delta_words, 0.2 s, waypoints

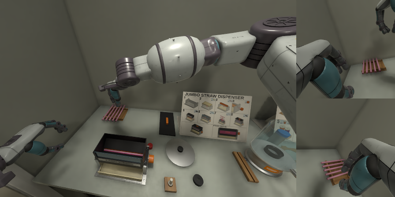R -181 315 460, -10 99 12, -59 -16 79, 18, tips 22 39 153, 30 77 155, 5 77 154. L -386 379 274, 16 82 55, 22 51 -83, 46, tips 21 -24 153, 30 -91 155, 6 -91 154. Base. Camera 587, 0 54 84, 100 0 0

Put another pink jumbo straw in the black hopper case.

R left 15 down 9 away 56 tipaway 1 ccw 13 tipleft 3 open 1t500500500i500501500m500500500 L right 0 open 1t500500500i500500500m500500500 B500500500
